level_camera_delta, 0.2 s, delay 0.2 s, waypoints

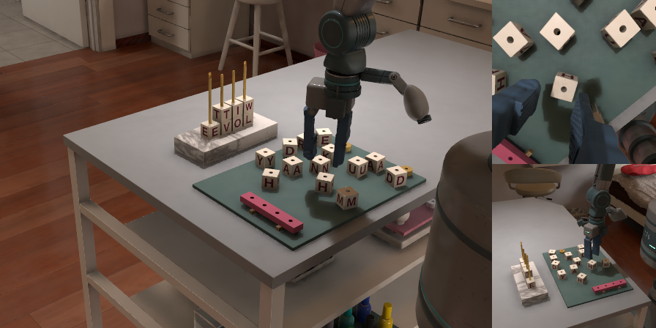R 180 597 1148, -1 100 0, 94 1 -34, 36. Base. Camera 679, 1 47 88, 100 -2 0

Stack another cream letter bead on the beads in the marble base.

R502514497500500500500 B500500500
